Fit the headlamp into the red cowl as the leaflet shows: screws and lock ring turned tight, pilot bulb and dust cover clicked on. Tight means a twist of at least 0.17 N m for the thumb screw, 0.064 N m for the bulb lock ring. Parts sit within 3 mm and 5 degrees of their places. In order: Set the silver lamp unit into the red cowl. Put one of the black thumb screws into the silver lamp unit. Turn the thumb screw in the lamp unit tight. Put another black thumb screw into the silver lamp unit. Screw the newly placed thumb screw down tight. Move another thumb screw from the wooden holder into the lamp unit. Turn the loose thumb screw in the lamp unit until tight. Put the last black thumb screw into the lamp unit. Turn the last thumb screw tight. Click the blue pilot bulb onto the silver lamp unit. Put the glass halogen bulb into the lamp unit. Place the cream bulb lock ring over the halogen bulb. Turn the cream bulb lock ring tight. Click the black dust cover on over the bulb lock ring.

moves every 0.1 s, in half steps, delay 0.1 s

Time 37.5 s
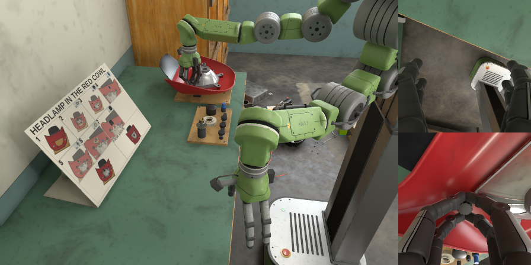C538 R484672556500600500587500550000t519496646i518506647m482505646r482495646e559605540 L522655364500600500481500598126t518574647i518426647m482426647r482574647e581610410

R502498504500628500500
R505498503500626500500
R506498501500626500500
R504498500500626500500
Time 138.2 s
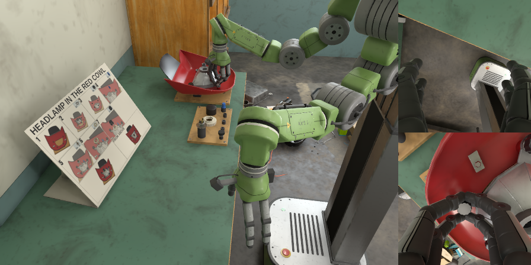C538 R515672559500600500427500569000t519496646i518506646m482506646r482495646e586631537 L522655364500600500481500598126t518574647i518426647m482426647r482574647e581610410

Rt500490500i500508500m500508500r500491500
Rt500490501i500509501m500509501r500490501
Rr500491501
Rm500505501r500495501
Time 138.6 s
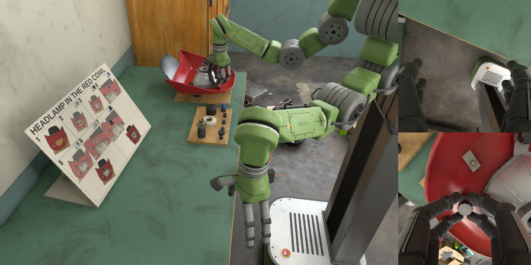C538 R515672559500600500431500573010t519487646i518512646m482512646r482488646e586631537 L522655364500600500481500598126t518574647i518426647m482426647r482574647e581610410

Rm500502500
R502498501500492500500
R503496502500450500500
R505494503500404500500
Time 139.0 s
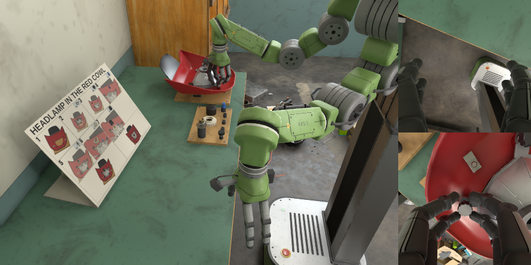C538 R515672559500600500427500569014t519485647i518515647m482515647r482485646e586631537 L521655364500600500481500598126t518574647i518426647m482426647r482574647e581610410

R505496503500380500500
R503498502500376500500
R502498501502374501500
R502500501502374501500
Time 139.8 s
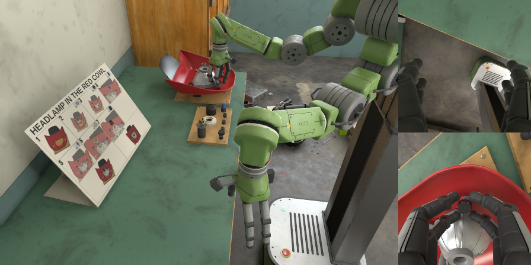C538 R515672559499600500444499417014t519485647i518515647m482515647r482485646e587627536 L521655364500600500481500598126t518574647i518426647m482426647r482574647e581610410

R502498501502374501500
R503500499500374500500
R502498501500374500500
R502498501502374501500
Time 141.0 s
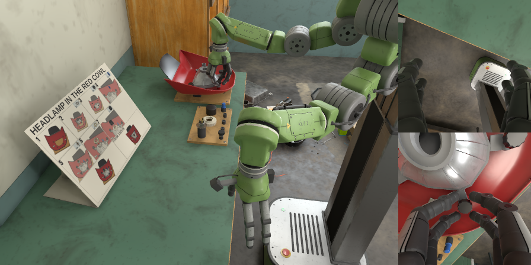C538 R515672559499600500586501551014t519485647i518515647m482515647r482485646e589618536 L521655364500600500481500598126t518574647i518426647m482426647r482574647e581610410

R503498502502376501500
R502498501502374501500t500503500i500497500m500497500r500502500
R502498501500374500500t500505500i500495500m500495500r500504500
R503500499500382500500t500505500i500495500
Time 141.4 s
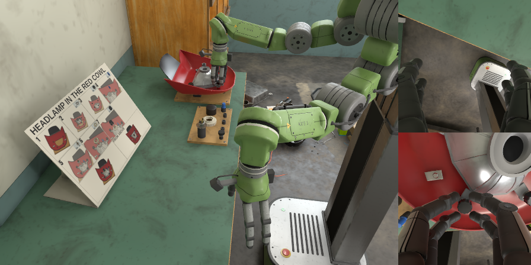C538 R515672559499600500515500599012t519486647i518514647m482514647r482486646e589614536 L521655364500600500481500598126t518574647i518426647m482426647r482574647e581610410

R502498501500424500500t500505500i500494500m500495500r500504500
R502498501500470500500t500505500i500494500m500495500r500504500
R502498501t500505500i500494500m500495500r500504500
Rt500504500m500495500r500505500
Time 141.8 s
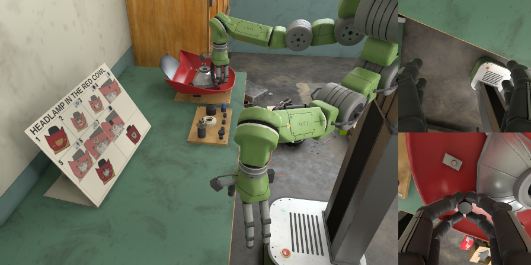C538 R515672559500600500470500595000t519493647i518508647m482509647r482490646e589612536 L521655364500600500481500598126t518574647i518426647m482426647r482574647e581610410

Rm500496500r500505500
Rt500504499i500494498m500496499r500503499
Rt500506497i500492496m500494497r500505497
R503500499t500505498i500493497m500494497r500504498
Rt500510496i500485493m500487494r500512495
Rt500517491i500475486m500477487r500521488
Rt500516492i500476487m500479488r500520489
Rt499510495i500483492m500485493r500513494
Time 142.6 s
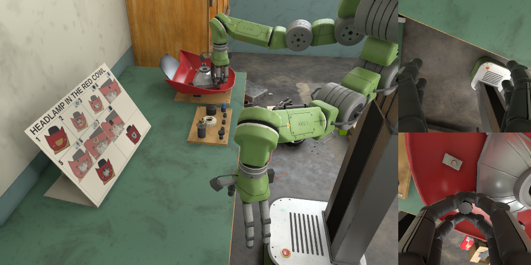C538 R515672559500600500470500596000t519496647i518506647m482505646r482495646e589612536 L521655364500600500481500598126t518574647i518426647m482426647r482574647e581610410

R502498501500524500500t499519489i500471482m500473484r500525485
R500498500500568500500t499528481i500459469m500461471r500537473
R499500502500604500500t500530478i500456465m500459467r500539469
R499498502500616500500t500533475i500454460m500456462r500542464
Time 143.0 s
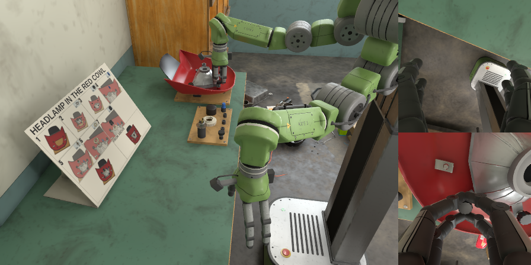C538 R515672559500600500501500600000t518497646i518506647m482505646r482495645e589613536 L521655364500600500481500598126t518574647i518426647m482426647r482574647e581610410

R501498503500616500500t500537469i500449449m500451451r500547454
R501498503500616500500t500540463i500446440m500448442r500550446
R502498504499618502500t500541461i500445436m500447439r500550443
R503498502499618502500t499540462
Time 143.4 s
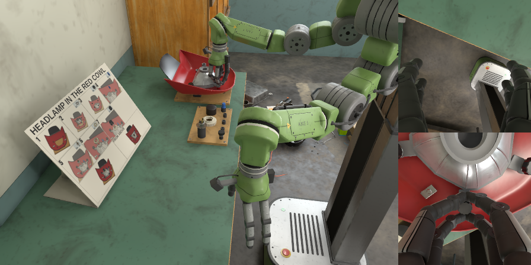C538 R515672559500600500575500567000t519498645i518506647m482505646r482497645e588617536 L522655364500600500481500598126t518574647i518426647m482426647r482574647e581610410

R503498502500616500500t499539463r500550444
R503498502500616500500t499539464
R505500503500618500500r500549445
R504500500500618500500
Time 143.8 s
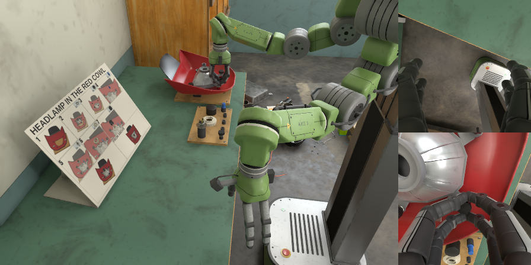C538 R516672559499600500599501490000t518499644i518507647m482505646r482497644e589620536 L521656364500600500481500598126t518574647i518426647m482426647r482574647e581610410

R504500500498618499500
R504500500498616499500
R505500503500616500500
R506500501500618500500
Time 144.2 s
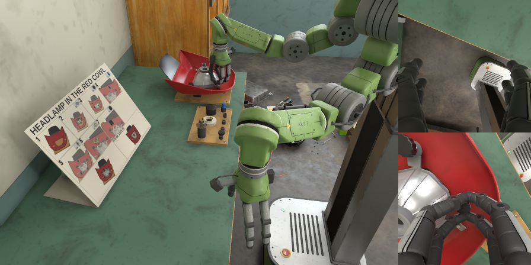C538 R516672559500600500559500419000t518499644i518507647m482505646r482497644e588624536 L521656364500600500481500598126t518574647i518426647m482426647r482574647e581610410

R504500500499618502500
R504500500500618500500
R506500501498616499500
R506500501498616499500
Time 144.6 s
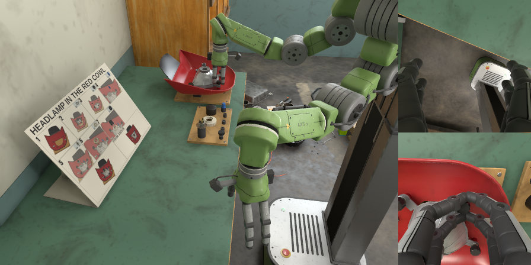C538 R515672559499600501479501402000t518499644i518507647m482505646r482497644e588627536 L521656364500600500481500598126t518574647i518426647m482426647r482574647e581610410

R507500500497618501500
R508500498500618500500
R507500497498618499500
R507500497498616499500
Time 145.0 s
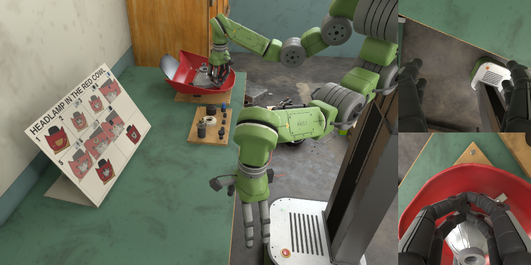C538 R515672559499600501414500450000t518499644i518507647m482505646r482497644e587629536 L521656364500600500481500598126t518574647i518426647m482426647r482574647e581610410

R505500496497618501500
R503500495499618502500
R502500497498618499500
R499500497498616499500
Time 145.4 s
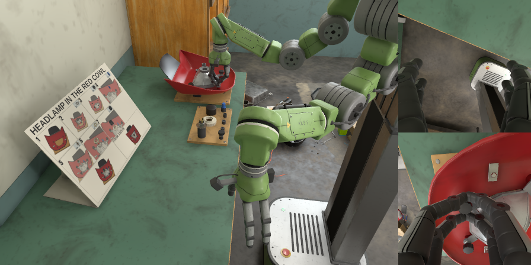C538 R515672559499600500405499531000t518499644i518507647m482505646r482497644e587632537 L522655364500600500481500598126t518574647i518426647m482426647r482574647e581610410

R499500497500592500500t500535469i500447444m500449447r500547452
R499500497500548500500t500519487i500463473m500466475r500530478
Rt500495499i500494495m500496496r500501498e506484499
Rt500487502i500508499m500510500r500488502
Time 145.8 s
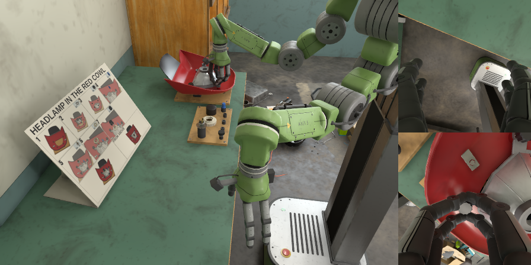C538 R515672559500600501433499575000t518497645i518506647m482505646r482496644e585633537 L522655364500600500481500598126t518574647i518426647m482426647r482574647e581610410

Ri500509500r500489502e507486497
Re506488499
Rt500497501i500505501m500506501e506488499
Rm500502501
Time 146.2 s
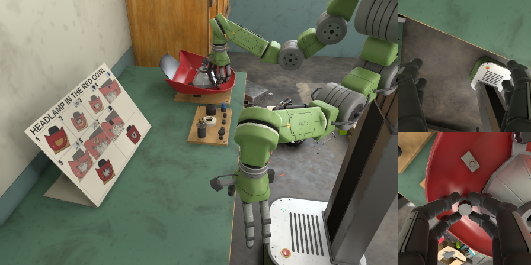C538 R515672559500600500433500574012t518486646i518513646m482514646r482486646e585632537 L521656364500600500481500598126t518574647i518426647m482426647r482574647e581610410

R504498500499472502500
R507498504499424502500m500499500
R507498504500390500500
R505498503502376501500
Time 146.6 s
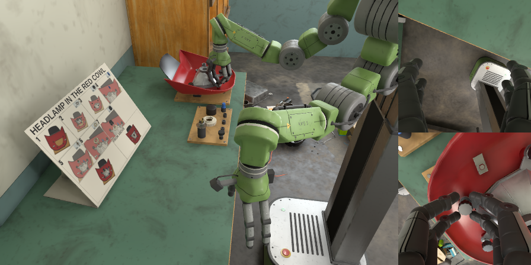C538 R515672559499600500412499547014t518485647i518515646m482516647r482485646e586632537 L521655364500600500481500598126t518574647i518426647m482426647r482574647e581610410

R502500501502374501500
R502500501501374498500
R500498500501374498500
R502498501500374500500
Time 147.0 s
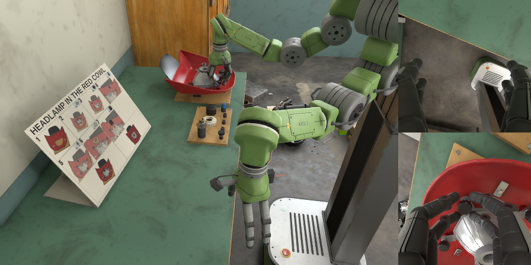C538 R515672559500600500408500461014t518485647i518515646m482515647r482485646e587630537 L521655364500600500481500598126t518574647i518426647m482426647r482574647e581610410

R503500499500376500500
R504500500502376501500
R502498501502374501500
R502498501500374500500
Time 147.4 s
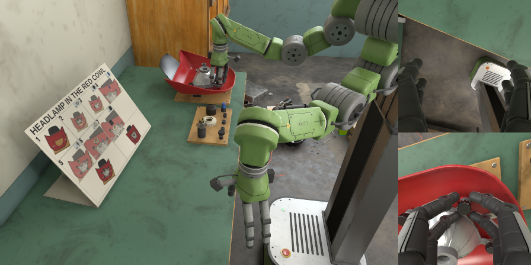C538 R516672559499600500473500404014t518485647i518515646m482515647r482485646e588627536 L521655364500600500481500598126t518574647i518426647m482426647r482574647e581610410

R502498501500374500500
R503500499500374500500
R502500501502374501500
R502498501502374501500
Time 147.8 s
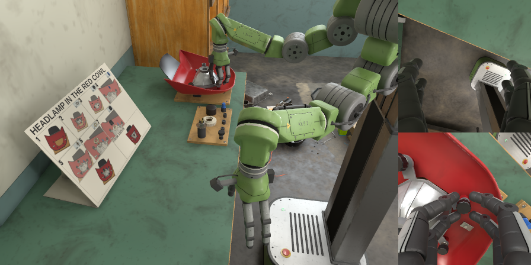C538 R515672559500600500558500419014t518485647i518515646m482515647r482485646e588624536 L521656364500600500481500598126t518574647i518426647m482426647r482574647e581610410

R503498502502376501500
R502498501500376500500
R503500499500374500500
R502498501502374501500
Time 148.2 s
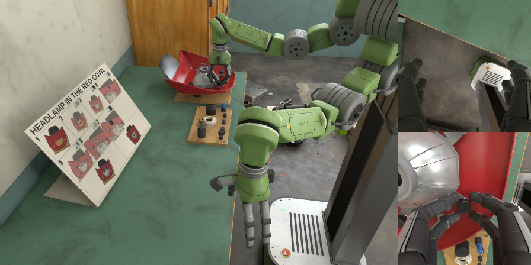C538 R515672559500600500600500495014t518485647i518515646m482515647r482485646e589621536 L522655364500600500481500598126t518574647i518426647m482426647r482574647e581610410

R503500499502374501500
R502500501500374500500
R502498501500374500500
R503498502500376500500
